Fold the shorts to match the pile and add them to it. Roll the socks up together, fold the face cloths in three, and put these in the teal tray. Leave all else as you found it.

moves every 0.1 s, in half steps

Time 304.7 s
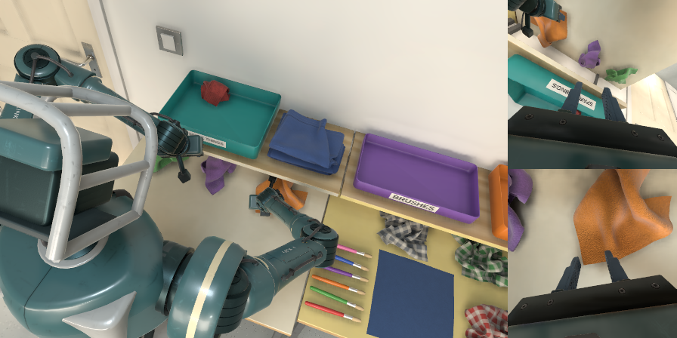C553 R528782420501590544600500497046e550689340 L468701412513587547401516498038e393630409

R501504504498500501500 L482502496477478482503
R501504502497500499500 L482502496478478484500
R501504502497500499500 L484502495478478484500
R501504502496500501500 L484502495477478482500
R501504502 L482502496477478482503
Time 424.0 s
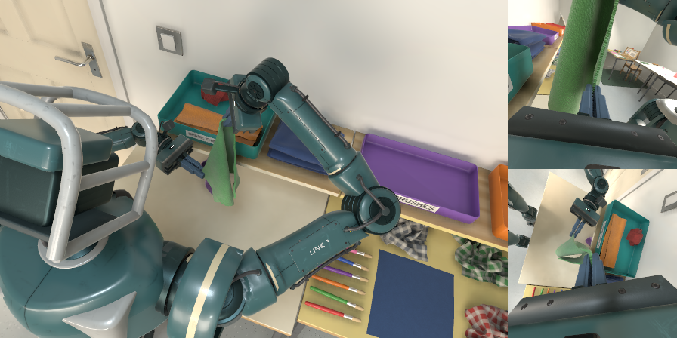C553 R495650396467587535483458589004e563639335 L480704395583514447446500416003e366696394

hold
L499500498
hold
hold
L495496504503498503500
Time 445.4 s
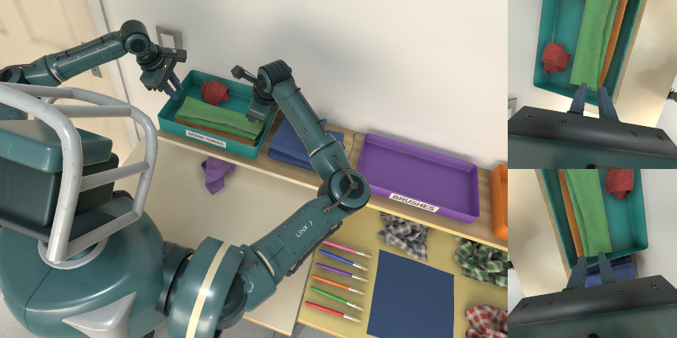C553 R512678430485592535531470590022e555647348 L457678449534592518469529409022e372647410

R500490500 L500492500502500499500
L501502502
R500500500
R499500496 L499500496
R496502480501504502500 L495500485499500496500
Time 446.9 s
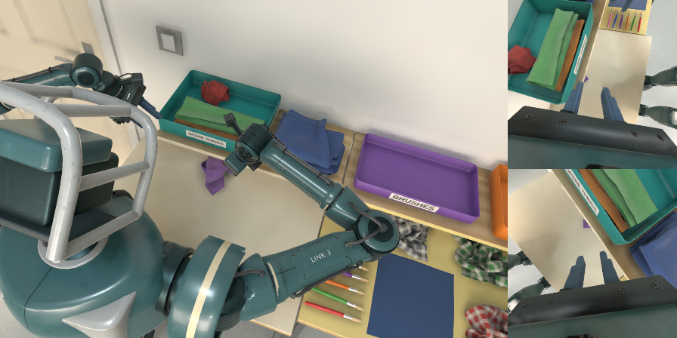C553 R503693398488590543569477569028e568654329 L446682419560580504475523406034e344655398

R487574485499530511504 L489516474489502478504
R488576489501530510500 L491518480489504478500
R488578489501530510505 L494520483489504478500
R487578492501530510500e493536504 L496522487489502478500
R484578497501530510500 L494524489489502478504
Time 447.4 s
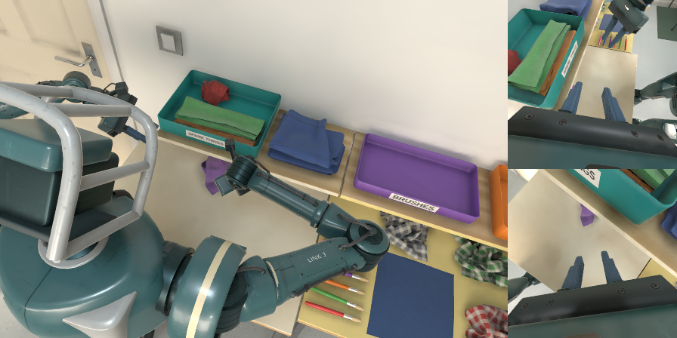C553 R500714395492588547587483546033e567664329 L444687414575566494477518404042e335661390

R482582504501530510500 L492524490489502480500
R480586509500530513500 L492524490489502480500
R477586514502530512500 L494524489489502478500
R478586516501530510503 L494524489489502478504
R476588516501530510500 L494522489489502478500
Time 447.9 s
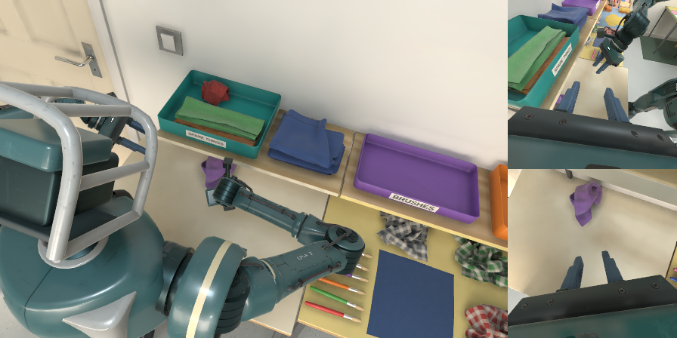C553 R494737399497587549598492520036e560679333 L442693411586550487478512403046e329665384

R477586518501530510500e461556517 L494522489489502478500
R478582524501530510500 L492522490489502480500
R479576532501528510500 L492522490489502480505
R476574544501518508500 L492522488489502478500
R475570559501508504500 L492524488489502478500e496516487
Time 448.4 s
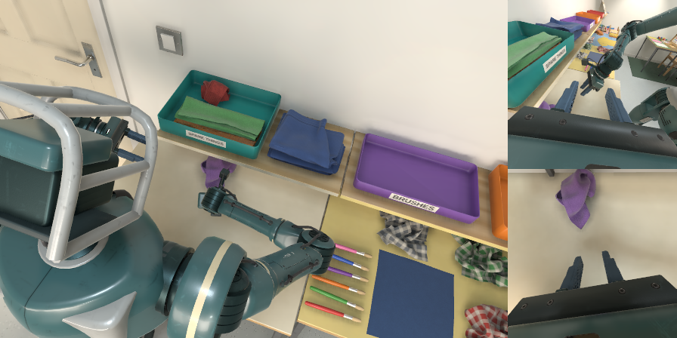C553 R488758408501587550600500497036e548693338 L440699408593531481478506403051e327670379

R477566571 L492522490491502478500
R479560576 L492522490491502478503
R480550574 L492520490489502480500e503538484
R482544567 L493518492491502484500e503540482
R485534556 L496516493494502487500e504532486
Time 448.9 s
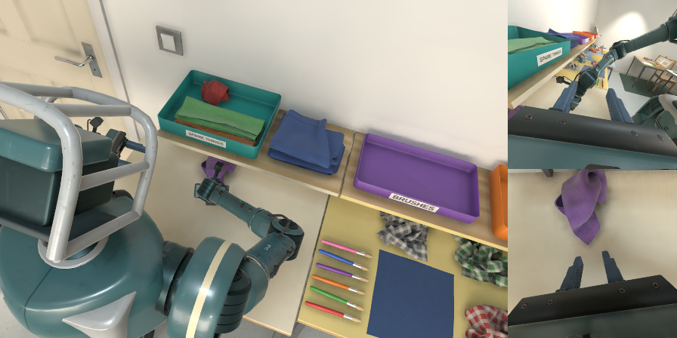C553 R483773426502587550600500497036e532699348 L438705406597513477477501403054e327678375

R490524541 L496512495496500489500e503522489
R495512525 Le502514493
hold
hold
hold
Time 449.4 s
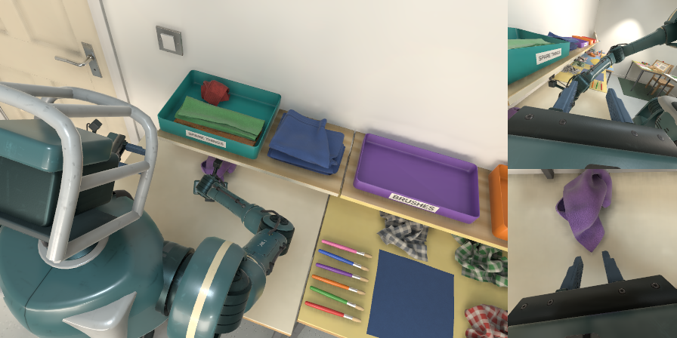C553 R482776430501587550600500497036e527700351 L438706405597509477477501403054e327681373

R500504506
R498512513500500500497
R497522522
R497528528498502501500
R498530532497502499500
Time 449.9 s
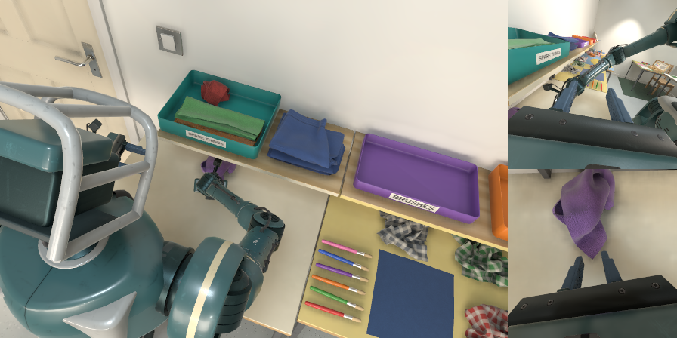C553 R481781436502587549600500496033e521701353 L438706405597509477477501403054e327681373

R498530532497502499497
R499534528
R499534523
R499530517
R499520511
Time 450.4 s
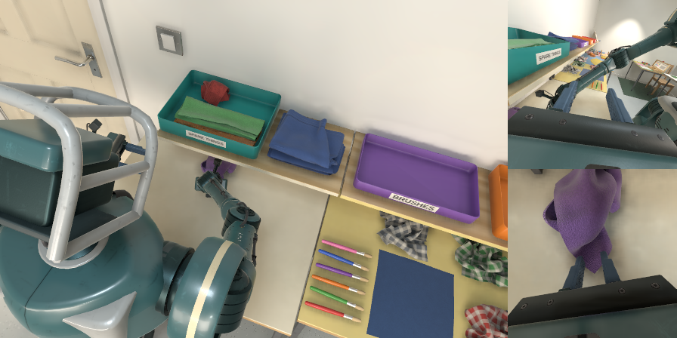C553 R481789442502588548600500496030e506701357 L438706405597509477477501403054e327681373

R499510504
hold
hold
R500502500500500500494
hold
R502502499
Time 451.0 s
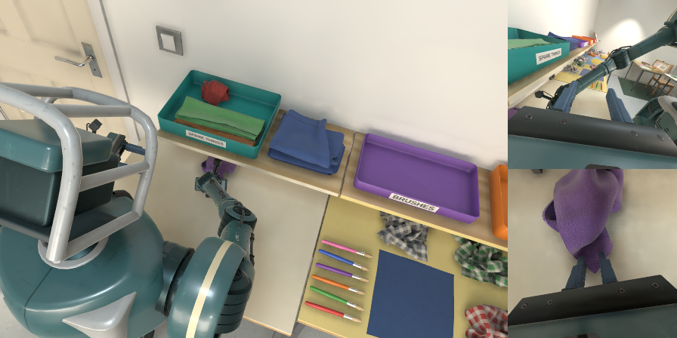C553 R481789443502587549600500496024e503702357 L438706405597509477477501403054e327681373

R502502499500500500497
hold
hold
R502502499500502500497
hold
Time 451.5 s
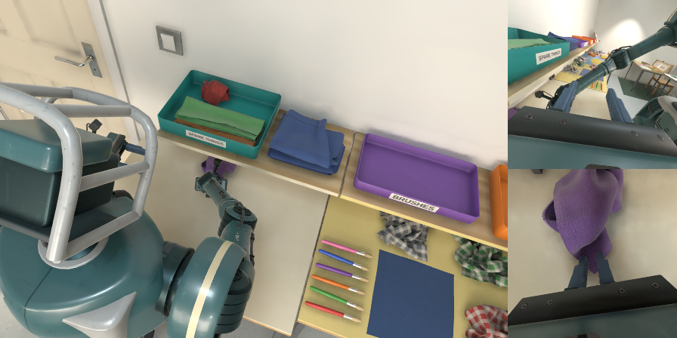C553 R481789443502587549600500496019e504702357 L438706405597509477477501403054e327681373

R502502499500500500497
hold
hold
R500502500497500499497
hold
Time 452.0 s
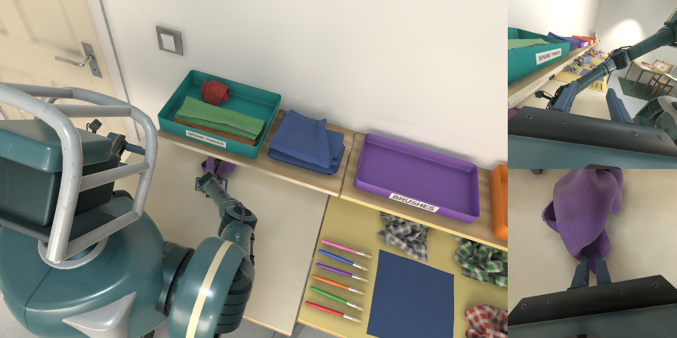C553 R481790443502587549600500496013e503701357 L438706405597509477477501403054e327681373

R501502497500500500497
R501502497
hold
hold
R502502499500502500497
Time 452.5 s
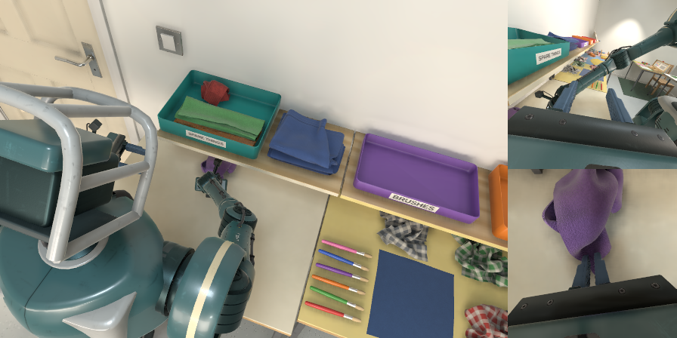C553 R481789443502587549600500496010e504702357 L438706405597509477477501403054e327681373

hold
R500502500498500501504
hold
R502502499499500498495
hold
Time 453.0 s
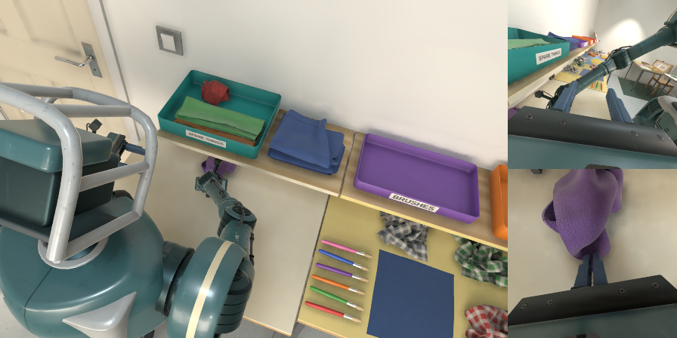C553 R481790443502587549600500496004e503701357 L438706405597509477477501403054e327681373

hold
hold
hold
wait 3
R499494498
R499486498
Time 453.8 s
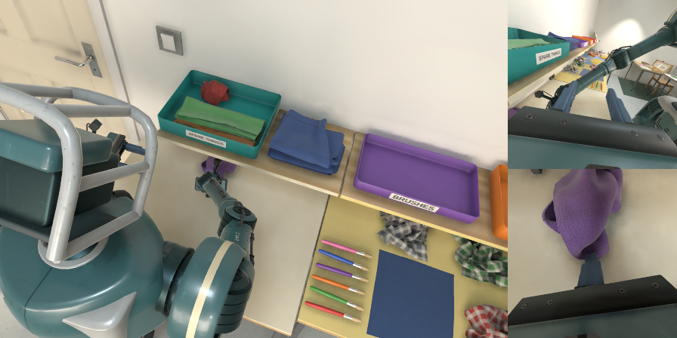C553 R481789443502587549600500496000e504701357 L438706405597509477477501403054e327681373

R500482500e522490503
R503482501
R500490500
R500496500
hold
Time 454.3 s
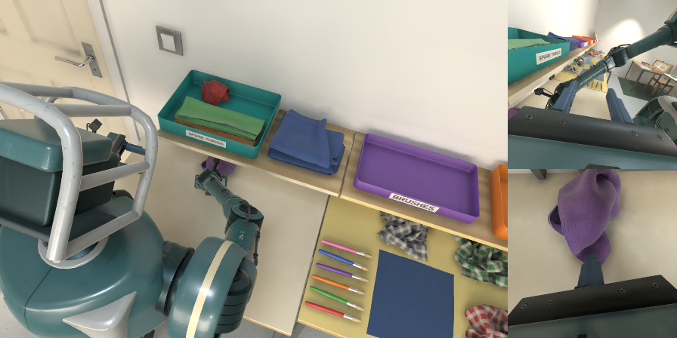C553 R481786443503587549600500496000e508700358 L438706405597509477477501403054e327681373

hold
R501500502498500501515
R499500504496500501531
R498500507
R500500506500500500534
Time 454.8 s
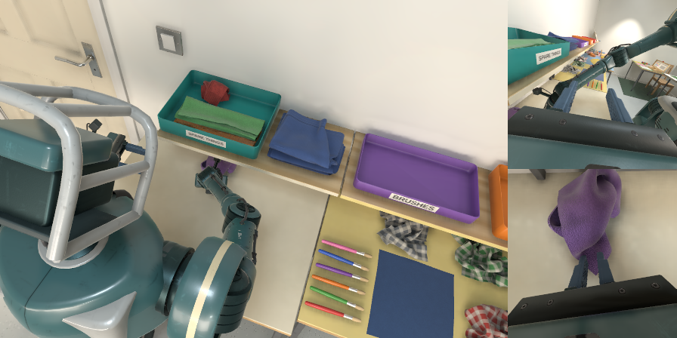C553 R481786444502588547600500496023e506699358 L438706405597509477477501403054e327681373

R500502506500500500500
R503502508
R500504506
R500506506
R499510504
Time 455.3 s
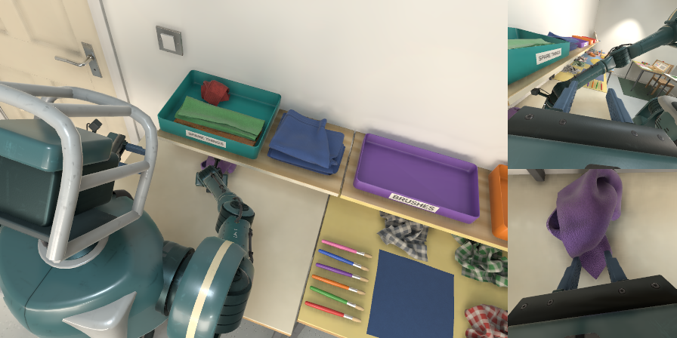C553 R481787445502588547600500496043e502699359 L438706405597509477477501403054e327681373

R499512504
R499514503
R500514500
R500510500
hold
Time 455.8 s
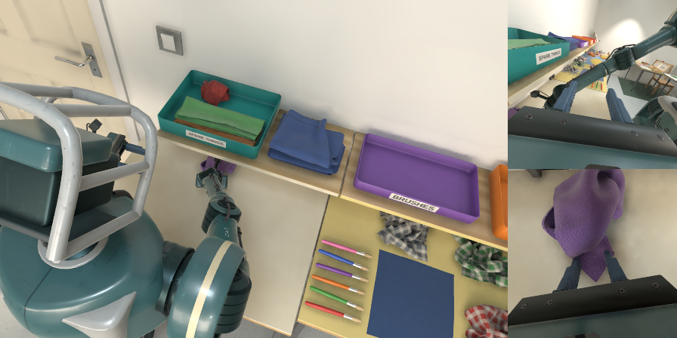C553 R481790446502588547600500496043e493699360 L438706405597509477477501403054e327681373

hold
hold
R501502497497500499495
R501502496497500499490
R500502494
R502504493496500501494 L500500500
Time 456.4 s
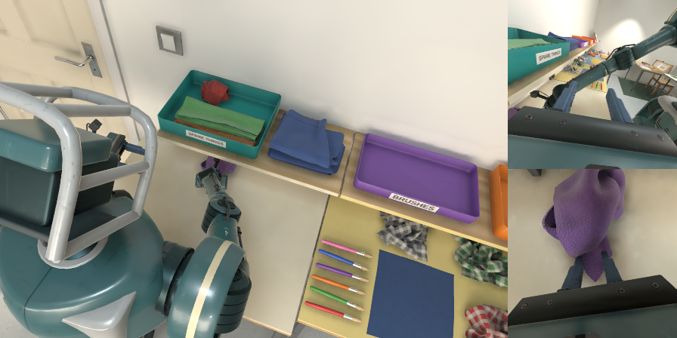C553 R481790446502589546600500496033e494699360 L438706405597509477477501403054e327681373

hold
R500502494496500499494
R500502494496500499500
R503502495496500499495
R501502496
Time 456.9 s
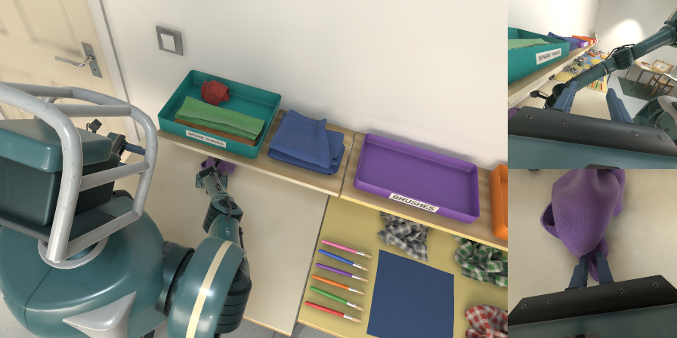C553 R481790444502590544600500496016e494698360 L438706405597509477477501403054e327681373

R500502494496500499495
hold
R501502496496502501496
R500502494
R500502494496500499495
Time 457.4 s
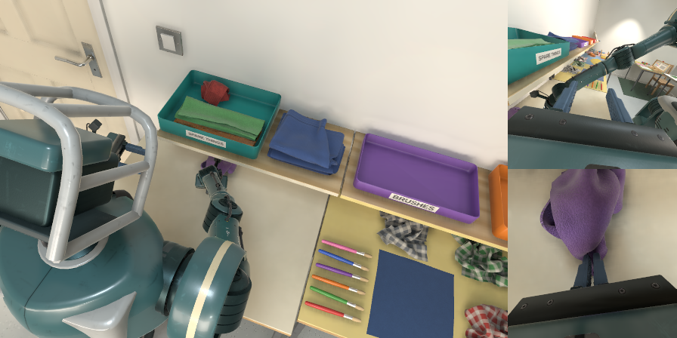C553 R481790443502591541600500495006e495698360 L438706405597509477477501403054e327681373

hold
R501502496
R501502496498500501500
hold
hold
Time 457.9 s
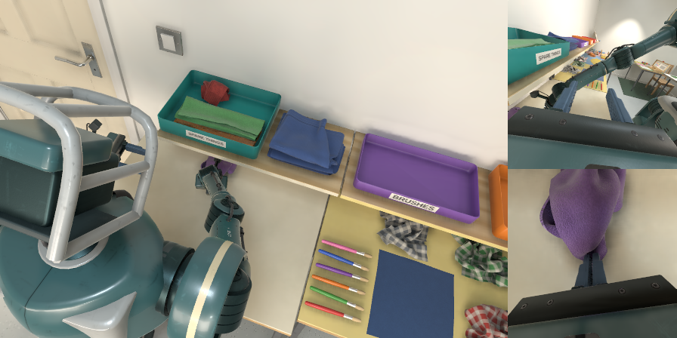C553 R481790443502592540600500496004e495698360 L438706405597509477477501403054e327681373

hold
R503494491500502500500
R503486478
R506478462501504502500
R505468452501506504500
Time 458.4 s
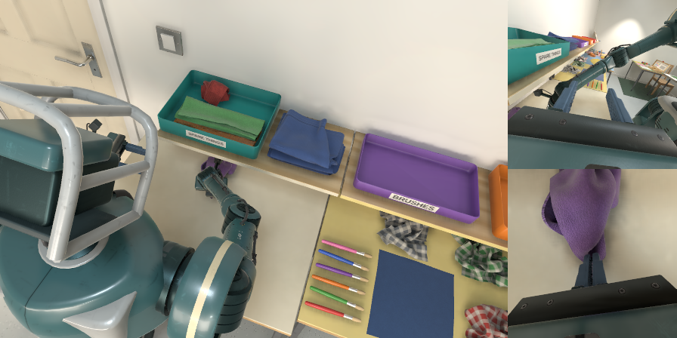C553 R481787438502592540600500494004e509700357 L438706405597509477477501403054e327681373

R507462445500508506500e595496475
R508456441500510506500
R510452440497510505500
R510452440494512506500
R508450441494514506500
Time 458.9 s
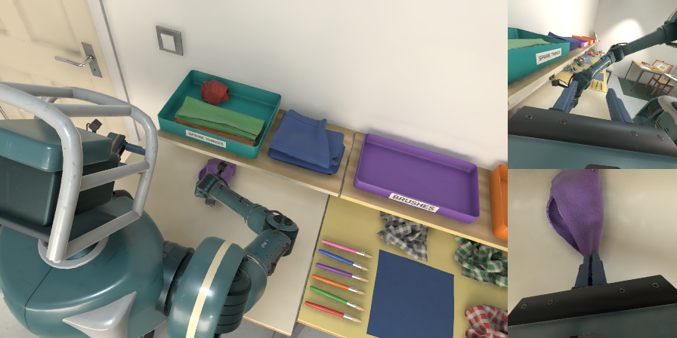C553 R484775422501592539599505485004e530699349 L438706405597509477477501403054e327681373

R508448442494514506500
R509446444494514506500
R508442449494514508500e544480479
R506438456494516508500
R506434462494518508500
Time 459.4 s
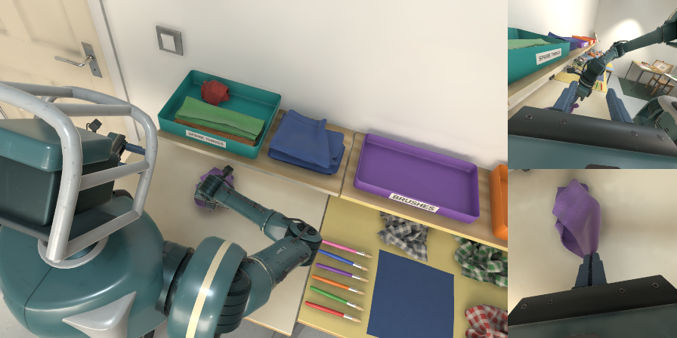C553 R486760408500594535596510473004e543695343 L438706405597509477477501403054e327681373

R506430466497520509500
R507428470497520509500
R506428473497520509500
R504428473497520509500e520478498
R504428473497520509500e519476500
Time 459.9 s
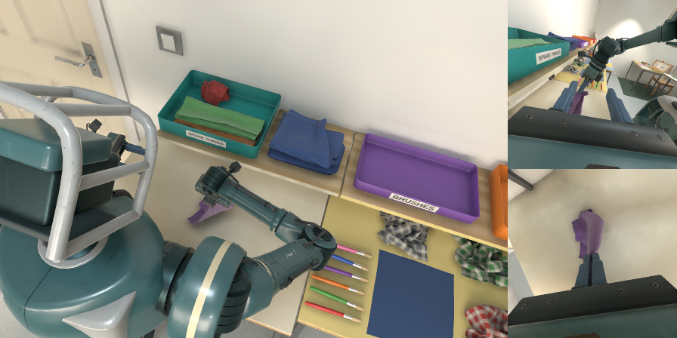C553 R487741400498595533588517456004e549691340 L438706405597509477477500403054e327681373

R506426475496520508500
R505424477497520509500
R504424482501520508500
R504424486503520508500
R503424491503520508500
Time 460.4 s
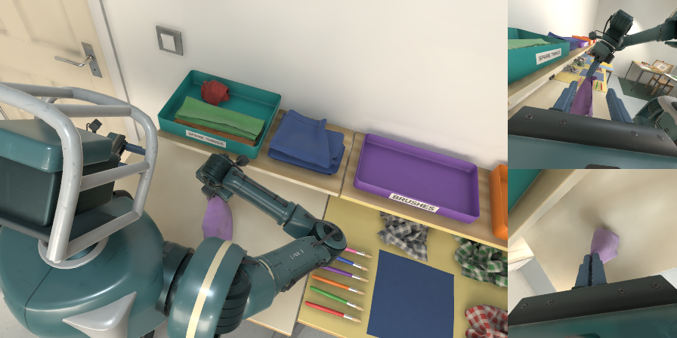C553 R488720394497594533577523441004e553685340 L438706405597509477477501403054e327681373

R504422492503520508500
R502422493503520508500e505470515
R503420495503520508500e506458519
R503420495503518508500e514444516
R503422497504516507500e514428516
